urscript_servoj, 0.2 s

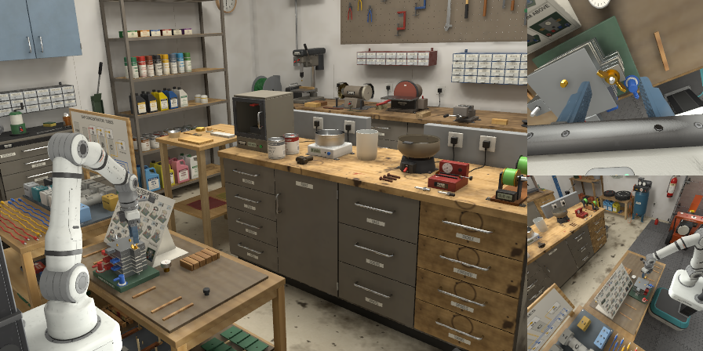R joints -32 13 117 0 49 52, 431 231 202, 1 0 -100, -34 -94 -1, 60. Torso joints 418. Base. Camera -426 -1359 954, 68 68 -29, 70 -72 -5
servoj([-0.5568, 0.2248, 2.0422, -0.0028, 0.8621, 0.9018])
rq_move(116)
set_torso([0.418])
set_base([0.000, 0.000, 0.0000])

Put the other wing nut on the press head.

servoj([-0.4896, 0.1389, 2.0830, -0.0375, 0.8737, 0.8909])
set_base([0.000, 0.000, -0.0001])
